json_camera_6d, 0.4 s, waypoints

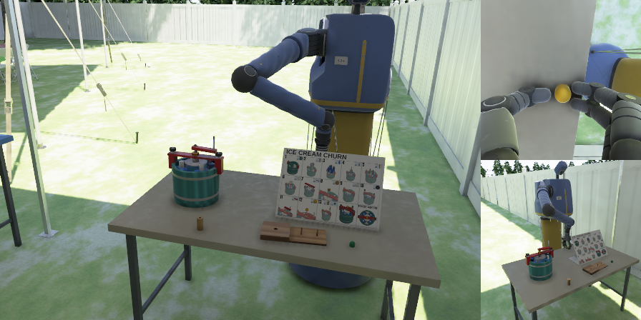R 397 116 2052, -2 92 38, 28 -36 89, 32, tips 0 -28 159, 15 27 160, -15 27 160. Base. Camera 822, 1 -94 -35
{"arm": {"position": [0.397, 0.116, 2.052], "rotation": [-0.959, -0.121, 0.255, 0.282, -0.361, 0.889], "gripper": 0.032, "thumb": [0.000, -0.028, 0.159], "index": [0.015, 0.027, 0.160], "middle": [-0.015, 0.027, 0.160]}, "base": [0.000, 0.000, 0.000]}

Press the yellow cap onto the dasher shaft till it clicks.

{"arm": {"position": [0.397, 0.116, 2.052], "rotation": [-0.959, -0.121, 0.255, 0.282, -0.361, 0.889], "gripper": 0.020, "thumb": [0.000, -0.023, 0.159], "index": [0.015, 0.019, 0.160], "middle": [-0.015, 0.019, 0.160]}, "base": [0.000, 0.000, 0.000]}
